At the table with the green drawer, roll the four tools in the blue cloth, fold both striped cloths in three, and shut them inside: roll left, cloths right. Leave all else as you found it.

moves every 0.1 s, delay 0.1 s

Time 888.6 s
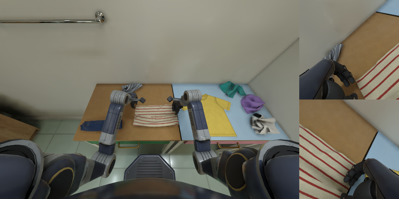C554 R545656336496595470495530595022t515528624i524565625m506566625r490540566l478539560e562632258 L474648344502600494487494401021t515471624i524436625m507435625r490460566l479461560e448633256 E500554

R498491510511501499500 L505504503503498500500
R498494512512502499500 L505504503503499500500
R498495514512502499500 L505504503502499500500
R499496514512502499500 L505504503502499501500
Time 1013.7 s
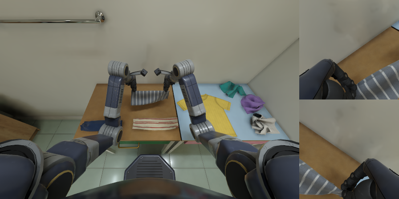C555 R526622358491599486499514599000t515535625i524546624m507548625r490543556l478542551e562618288 L475622357507599486499486401000t515463623i523454624m505450625r490457556l478458551e454621285 E500554

hold
hold
hold
hold
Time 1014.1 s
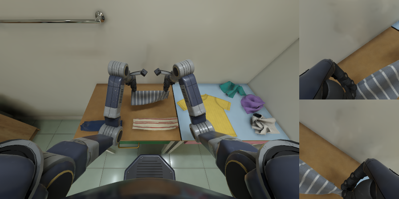C555 R526622358491599486499514599000t515535625i524546624m507548625r490543556l478542551e562618288 L475622357507599486499486401000t515463623i523454624m505450625r490457556l478458551e454621285 E500554

hold
hold
hold
hold
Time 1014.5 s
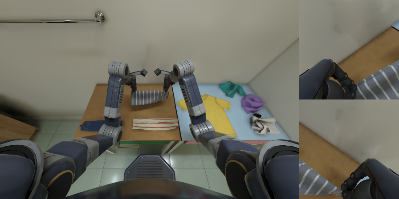C555 R526622358491599486499514599000t515535625i524546624m507548625r490543556l478542551e562619288 L475622357507599486499486401000t515463623i523454624m505450625r490457556l478458551e454621285 E500554

hold
R500499500
R500499501502500499500 L500500500502500500500
R500500502504501500500 L500500502505500500500
R500501504508501500500 L500500504508499500500
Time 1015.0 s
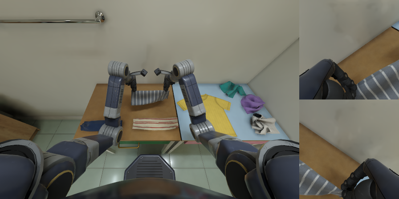C555 R526622358491599487499513599000t515535625i524546624m507548625r490543556l478542551e562619288 L475622357507599487499487401000t515463623i523454624m505450625r490457556l478458551e454621284 E500554

R500501506511501500500 L500501507511499500500
R500502508513501500500 L500502509513499500500
R500503509514501500500 L500503509514499500500
R500502509515501500500 L500503509515499500500
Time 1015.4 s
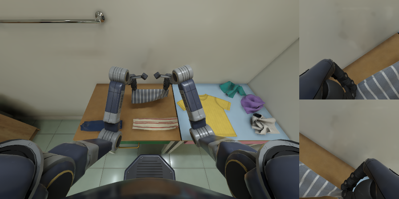C555 R526623362491600503500497600000t515535625i524545624m507548625r490543556l478542551e562622282 L475623361507600503500503400000t515463623i523454624m505450625r490457556l478458551e453625279 E500554

R500502509515502500500 L500502509515499500500
R500503509514502500500 L500503509514499500500
R499504508514501500500 L500504508514499500500
R499506506515501500500 L499506507515499500500
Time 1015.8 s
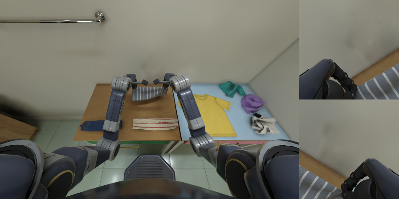C555 R526624368492597524503476597000t515535625i524545624m507548625r490543556l478542551e561627274 L475624367506597524502524403000t515463623i523454624m505450625r490457556l478458551e451629270 E500554

R500508505515501500500 L499508505515499499500
R501510504514501500500 L500510503514499500500
R500511503514502500500 L500511503514499500500
R500512503515502500500 L500512503515499500500
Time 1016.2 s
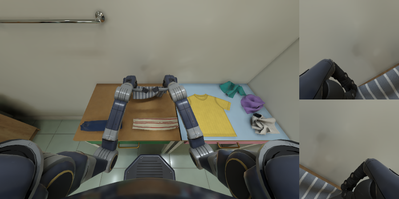C554 R526627371492590543504457590000t515535625i524545624m507548625r490543556l478542551e559631262 L475627370506590543503543410000t515463623i523454624m505450625r490457556l478458551e449632259 E500554

R499512503515501500500 L500512503515499500500
R500512502514501500500 L500511503514499500500
R500510502512501500500 L500510502512499500500
R500507502509501500500 L500508501509500500500
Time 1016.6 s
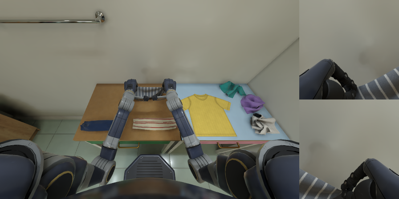C554 R527633374494577563506437577000t515535625i524545624m507548625r490543556l478542551e557633251 L475633373505577563504563423000t515463623i523454624m505450625r490457556l478458551e448633250 E500554

R499505501506500501500 L501505500506500500500
R499502499503500500500 L500502500
hold
R501499499
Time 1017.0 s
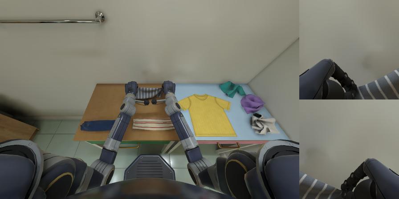C554 R526635375494571570506430571000t515535625i524545624m507548625r490543556l478542551e556633248 L475635374505571570505570429000t515463623i523454624m505450625r490457556l478458551e448634247 E500554

hold
hold
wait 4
R500499499499500501500 L500499500499500500500
R501499499497500501500 L500499502496500499500
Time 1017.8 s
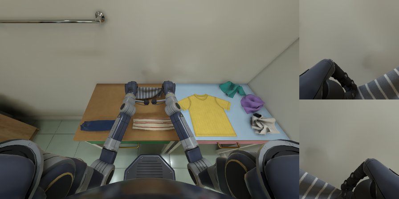C554 R526635375494571570506430571000t515535625i524545624m507548625r490543556l478542551e556633248 L475635374505571570505570429000t515463623i523454624m505450625r490457556l478458551e448634247 E500554

R501498500495500500500 L500500504492500499500
R500498500493499500500 L501500505489501500500
R500499499492499501500 L502500505487502500500
R500499499491499501500 L501500506486502499500
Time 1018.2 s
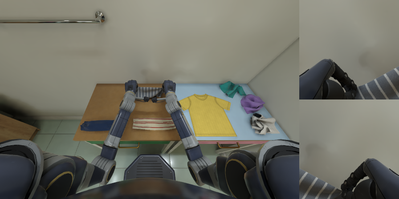C554 R527635375493576565506435576000t515535625i524545624m507548625r490543556l478542551e556633251 L475636376506578562505562421000t515463623i523454624m505450625r490457556l478458551e448633252 E500554

R500499499490499500500 L501501506485501499500
R500499499490499500500 L501501506485501500500
R499499499491499501500 L501502506486502500500
R499499498491499502500 L501502505486503499500
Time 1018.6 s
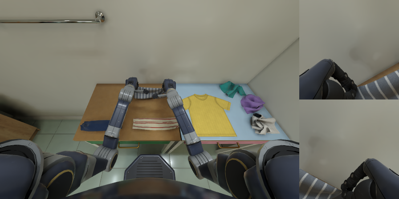C554 R527635374492584553506447585000t515535625i524545624m507548625r490543556l478542551e558632256 L476637378508590543504542410000t515463623i523454624m505450625r490457556l478458551e450631263 E500554

R500499497491500502500e507496515 L501503504486503499500
R500499497491501501500 L501504503486503500500
R500500496491501501500 L501504502486503500500
R499501495491500502500 L501505502487503500500
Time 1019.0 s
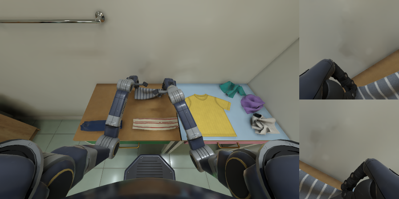C555 R526635373490591541507460591000t515535625i524545624m507548625r490543556l478542551e560631262 L477639379510597522499522402000t515463623i523454624m505450625r490457556l478458551e451627274 E500554

R500500494492500502500 L501507500490503500500
R500500492493500502500 L501508497492503500500
R500500491495501502500 L502509493494503500500
R500501490496501501500 L502510491497503500500
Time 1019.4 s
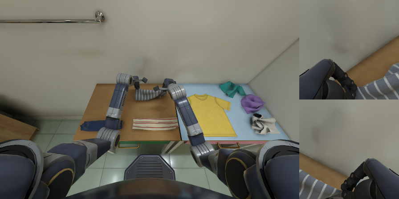C555 R526636370487595529508472596000t515535625i524545624m507548625r490543556l478542551e561630265 L477643379510599504495505400000t515463623i523454624m505450625r490457556l478458551e451624281 E500554

R500501490496501501500 L502512490498503500500
R500501490496501502500 L502512491498502500500
R500501490496501502500 L503512491498502500500
R500501490496501502500 L504512491499503500500
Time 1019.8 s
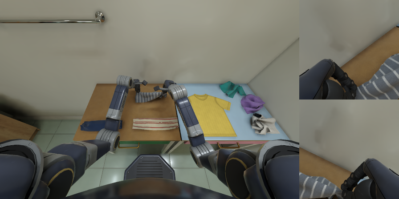C555 R526637366485596524510478597000t515535625i524545624m507548625r490543556l478542551e560630265 L478648375510599500491501400000t515463623i523454624m505450625r490457556l478458551e451625279 E500554

R499500490497501502500 L504512491500503500500
R499500489497501501500 L504512491500502500500
R499500489497500501500 L504512492500502500500
R500501489497500502500 L504513492500502500500
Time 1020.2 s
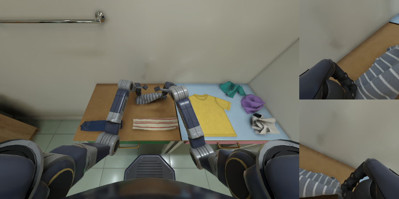C555 R526637361483597519512483598000t515535625i524545624m507548625r490543556l478542551e560631263 L480653371510599498487499401000t515463623i523454624m505450625r490457556l478458551e450627275 E500554

R500501490497501502500 L505513492500502500500
R500500490498501502500 L505512492
R500500490498501502500 L504512492501501500500
R500501490498501502500 L504511493
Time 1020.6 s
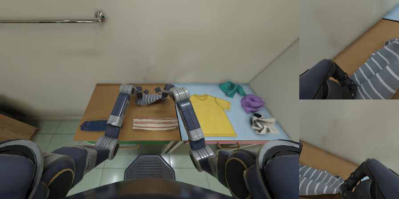C555 R525638358480597515513487598000t515535625i524545624m507548625r490543556l478542551e559631261 L482659369510599498484499401000t515463623i523454624m505450625r490457556l478458551e450628272 E500554

R500500493499500502500 L503508494500501500500
R500500496 L501506496
L500504498
R500499499
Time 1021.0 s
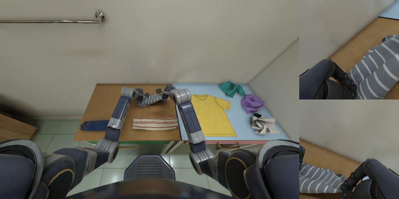C554 R525639354477596513514490598000t515535625i524545624m507548625r490543556l478542551e559632259 L484663367510599498482500402000t516463623i523454624m505450625r490457556l478458551e450629269 E500554

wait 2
R500499499
hold
L499499499
R500498500 L499497500
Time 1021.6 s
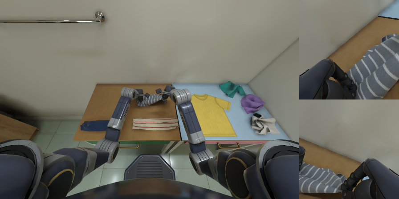C554 R525638354477596513514490598000t515535625i524545624m507548625r490543556l478542551e559632259 L484663366510599498483500402000t516463623i523455624m505450625r490457556l478458551e450629269 E500554

R500497502 L497494501
R500497503499500499500 L496490502
R500497503 L496488503
R499497503500500499500 L496488503
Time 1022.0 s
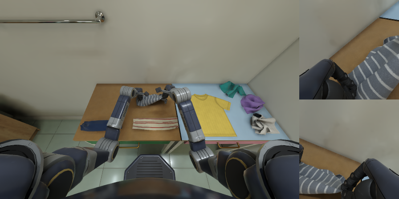C554 R525638355478597513514490599000t515535625i524545624m507548625r490543556l478542551e559631260 L482660367510599498483500402000t516463623i523455624m505450625r490457556l478458551e450629270 E500554

R500497503 L496488503
R500497503500500499500 L496488502
R500497503 L496489502
R500497502500500499500 L497490502
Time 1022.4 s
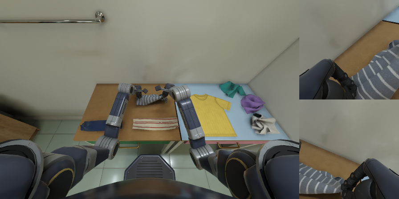C555 R525637357480597513514490599000t515535625i524545624m507548625r490543556l478542551e560631263 L481655369510599498483500402000t516463623i523454624m505450625r490457556l478458551e450628272 E500554

R500497501 L498492501
R500498501 L498494501
hold
hold
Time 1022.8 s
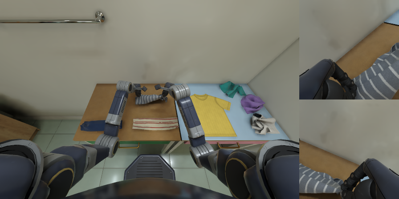C555 R525636358480597512514490599000t515535625i524545624m507548625r490543556l478542551e560630265 L480652369510599498483500402000t516463623i523454624m505450625r490457556l478458551e450627274 E500554

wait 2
Lt500496499i500501500m501501499r499500501
Lt500502500i502492502m501494500r500502503l501501503
Lt499508501i502484502m501485501r500501505l501502507
Lt499511501i501481502m500484501r500502505l500502505
Lt500509501i500484500
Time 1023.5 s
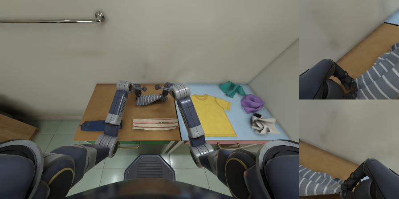C555 R525636358480597512514490599000t515535625i524545624m507548625r490543556l478542551e560630265 L480652369510599498483500402010t515467624i524445627m507440625r490458560l479460556e450627274 E500554

Li499492499r500500502l500500502
Lr500500502
Lr500500502
Lr500500502l501500501
Lr500500502
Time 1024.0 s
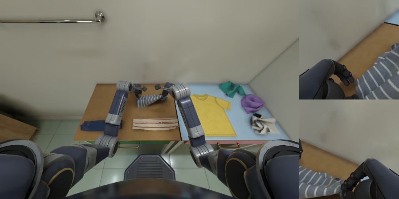C555 R525636358480597512514490599000t515535625i524545624m507548625r490543556l478542551e560630265 L480652369510599498483500402026t515474624i524433626m506433626r490459563l478460558e450627274 E500554

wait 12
L500500500t500498500i500501500m500502500
L501501500500499500500t500493499i500503499m500504499r500500499l500500499
L503502502500498501500t500498500i500501500m500501500r500500501l500500501
L505504503500497501500t500495499i500503500m500503499r500500499l500501500
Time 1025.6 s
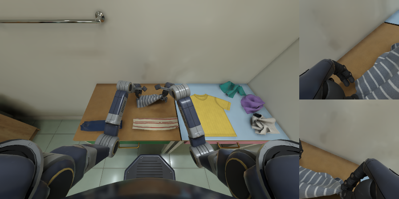C555 R525636358480597512514490599000t515535625i524545624m507548625r490543556l478542551e560630265 L480653370510599498483500401022t515472624i523434625m506435625r490459565l479460559e450627274 E500554

L505505503500497501500t500500501i500502500m500501500r500500501l500500501
L505505504500497501500t500498500i500501500m500502500
L505505504499496501500t500502500m500499500
L505505503500496501500t500501500m500499500
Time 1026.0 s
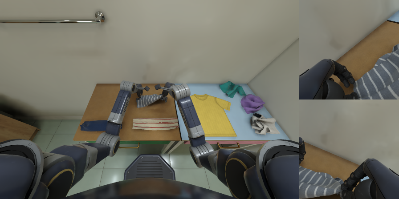C555 R525636358480597512514490599000t515535625i524545624m507548625r490543556l478542551e560630265 L482655372509600498488499401017t515469624i523437625m506437625r490459566l479461560e451627275 E500554

L504506502500497501500
L503506502500498501500
L502507501
L501508500
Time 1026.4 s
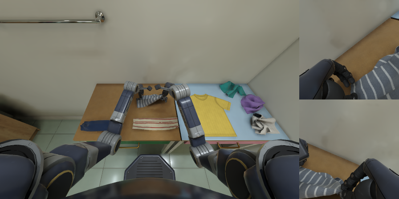C555 R525636358480597512514490599000t515535625i524545624m507548625r490543556l478542551e560630265 L484658373507600498493498400019t515470624i523436625m506436625r490459566l479461560e452626277 E500554

L500510499m500501500
L500509499
L500509498
L500508498
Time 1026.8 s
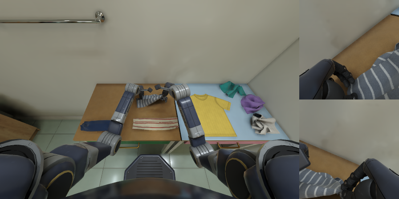C555 R525636358480597512514490599000t515535625i524545624m507548625r490543556l478542551e560630265 L484662373507600498493498400019t515470624i523436625m506437625r490459566l479461560e452626276 E500554

L500506499
L500505499
L500506499t500499500
hold
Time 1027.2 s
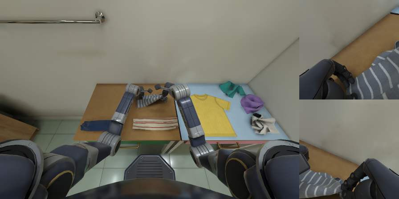C554 R525636358480597513514490599000t515535625i524545624m507548625r490543556l478542551e560630265 L484664374507600498493499400019t515470624i523436625m506437625r490459566l479461560e452626276 E500554

Lm500499500
hold
Li500504500m500504500
Lt501499500i500505500
Li500505500m500504500
Li500505500m500504500
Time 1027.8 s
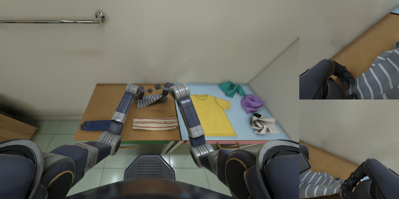C554 R525636359480597513514490599000t515535625i524545624m507548625r490543556l478542551e560630266 L484664374507600498493498400016t514471624i524439625m506440625r490459566l479461560e452626277 E500554

Li500505500m500504500
Li500505500m500504500
Li500506500m500505500
Li500506500
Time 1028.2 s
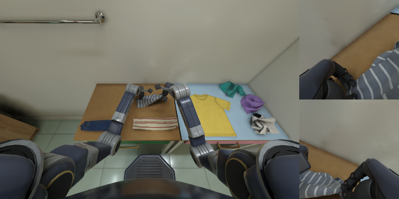C554 R525636359480597513514490599000t515535625i524545624m507548625r490543556l478542551e560630266 L484664374507600498493498400011t515471624i524445626m506445625r490459566l479461560e452626277 E500554

Li500506499m500505500
Li500505498m500505500
Li500503499m500505500
Lt501494499i499502499m500500499
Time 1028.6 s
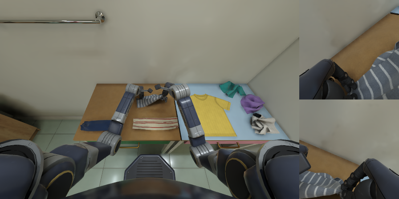C554 R525636359480597513514490599000t515535625i524545624m507548625r490543556l478542551e560630266 L484664374507600498493498400005t515471625i524452625m506450625r490459566l479461560e452626277 E500554

Lt501489498i498503499m500501498r500500498l500500498
Lt501486497i498505498m499502498r500500497l501500497
Lt501488497
Lr500500497l501499497
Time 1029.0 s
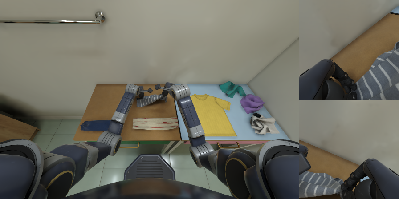C554 R525636359480597513514490599000t515535625i524545624m507548625r490543556l478542551e560630266 L484664374507600498493498400000t515467624i523453625m506452624r490459564l479461558e452626277 E500554

Lm500502499r500500497
Ll500500498
Lr500500497l500500498
Ll500500498
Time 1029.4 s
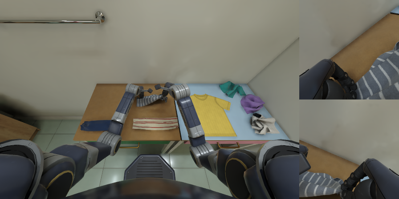C554 R525636359480597513514490599000t515535625i524545624m507548625r490543556l478542551e560630266 L484664374507600498493499400000t515466624i523454624m506453624r490460561l479460555e452626276 E500554

Lr500499497l500499498
Ll500499498
hold
Lr499499498l500499498
hold
Lr500499499
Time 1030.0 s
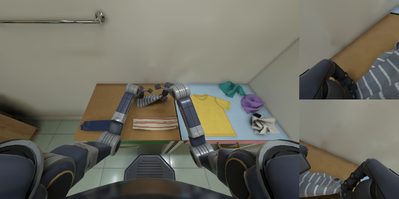C554 R525636359480597513514490599000t515535625i524545624m507548625r490543556l478542551e560630266 L484664374507600498493499400000t515466624i523454624m506453624r490458556l478458551e452626276 E500554

Lr500499500
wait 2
R499499500 L499503498
R499497501 L499501498
R500495501501500499500 L499497498
R500493501501499499500 L498492498
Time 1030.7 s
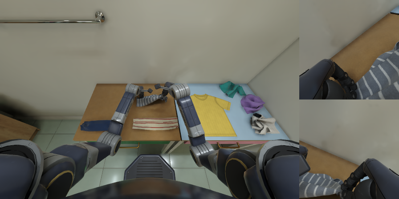C554 R525635359480597513514490598000t515535625i524545624m507548625r490543556l478542551e560630266 L484664374507600498493498400000t515466624i523454624m506453624r490457556l478458551e452626276 E500554

R500492501501498500500 L498488499501500499500
R500491502 L498486499
R500491503501499500500 L498485499501500499500
R500492503 L497484499
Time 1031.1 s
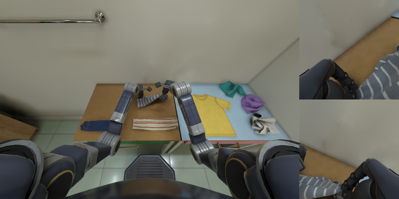C555 R525632360481597514512488599000t515535625i524545624m507548625r490543556l478542551e561629268 L483659373508600499493499400000t515466624i524453624m506453624r490457556l478458551e452626276 E500554

R501492502501499500500 L496482499502499499500
R501492502501498500500 L495480498503499499500
R500491502 L494478497502499499500
R500491502501499500500 L493478497502499499500
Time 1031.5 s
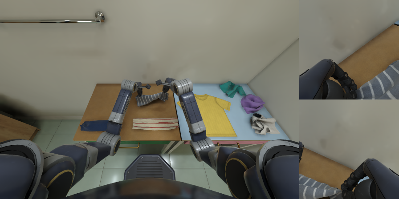C555 R526628361480597514510487599000t515535625i524545624m507548625r490543556l478542551e561628270 L482650373510600502494503400000t515466624i524453624m506453624r490457556l478458551e452626276 E500554

R500492503501499500500 L493477498503499499500
R501492503501499500500 L494477497503499499500
R500492501501499500500 L495477497503499500500
R500491501501499500500 L495477496503499500500
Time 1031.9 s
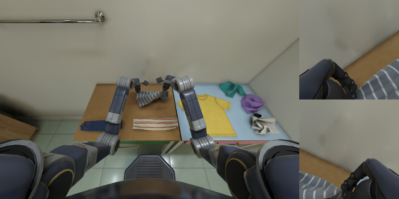C555 R526625363480597515508486599000t515535625i524545624m507548625r490543556l478542551e562627273 L479640372511599506496507400000t515466624i524453624m506453624r490457556l478458551e451626276 E500554

R500491501501499500500 L496476496504499500500
R500491500502500500500 L496476497504498500500
R500491500502500500500 L496477496504498500500
R500491501 L497477496504499500500
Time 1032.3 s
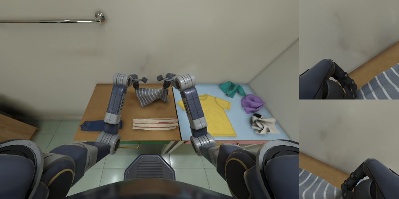C555 R526621364480596517508484598000t515535625i524545624m507548625r490543556l478542551e562626275 L477630371511599512498513401000t515466624i524453624m506453624r490457556l478458551e451626277 E500554

R500490501502499500500 L497477496504499500500
R500491500 L496476496504499500500
R500491500502500500500 L497477496504499500500
R499491500 L498477496504499500500
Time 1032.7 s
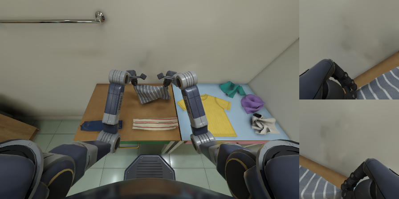C555 R526617365480596519507482598000t515535625i524545624m507548625r490543556l478542551e562625277 L475620370510598519500519402000t515466624i524453624m506453624r490457556l478458551e451625278 E500554

R500491500501500500500 L499476496504499500500
R500491501502500500500 L499476496504499500500
R500491501 L499477496504499500500
R500491500502499500500e504496506 L500477496504499500500
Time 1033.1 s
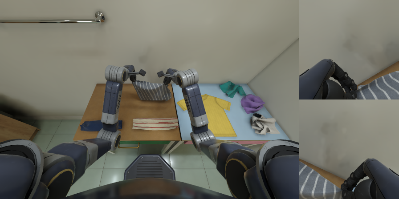C555 R526613365480596522507479598000t515535625i524545624m507548625r490543556l478542551e563624279 L475609369510596525501525403000t515466624i524453624m506453624r490457556l478458551e452624281 E500554

R500491500 L500476496504499500500
R500491500502500500500 L500476496504499500500
R500491500 L500476496504500500500
R500491501501500500500 L499477495504500500500
